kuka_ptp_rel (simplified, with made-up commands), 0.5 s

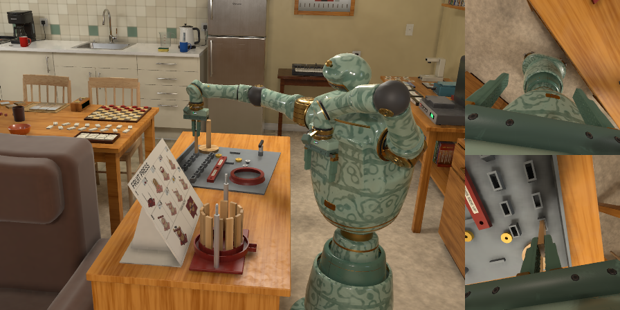R joints 105 92 -92 52 -126 110 -122, 313 -764 124, 1 0 -100, 72 -70 1, 9. L joints 147 24 -105 136 147 -79 121, 288 72 226, 0 0 -100, 0 -100 0, 110. Torso joints 251. Base. Camera 1309 1192 832, -49 -80 -35, -86 52 2

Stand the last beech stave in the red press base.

R: PTP_REL {A1 3.52, A2 0.92, A3 9.45, A4 4.50, A5 -16.35, A6 15.99, A7 -5.69}
R: GRIP(0.3)
